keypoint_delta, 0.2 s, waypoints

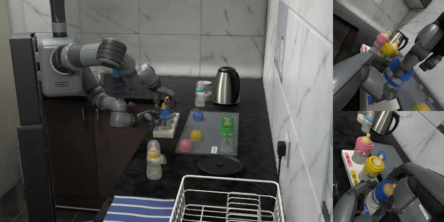R -13 610 1830, -1 100 2, 88 0 47, 48, tips 17 14 124, 26 79 125, 6 78 124, -14 43 57. L -17 661 1831, 96 25 -15, -16 0 -99, 48, tips 17 -14 124, 26 -79 125, 6 -79 125, -14 -43 56. Base. Camera 727, 0 32 95, 100 1 0

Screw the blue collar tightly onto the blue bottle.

R500500500513500508487500493t507544486i498477495m500478493r500500500 L501500499503501515498501486t505457486i498523495m500522494r500500500 B500500500
